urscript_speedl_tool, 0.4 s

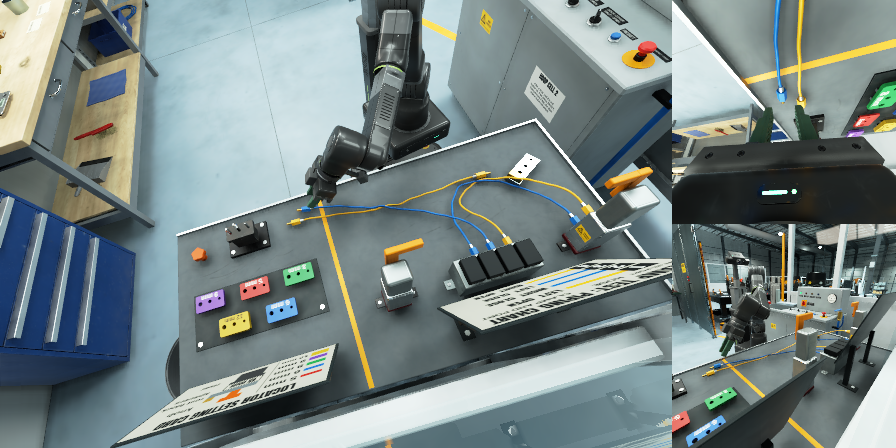R -191 719 450, -54 84 -3, 6 0 -100, 31. Base. Camera 789, -15 88 45, 99 17 0

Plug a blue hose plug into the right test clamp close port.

speedl(in_tool([-0.013, -0.007, 0.019, 0.01, 0.01, 0.02]), a=5)
rq_move(183)
set_base([0.000, 0.000, 0.000])
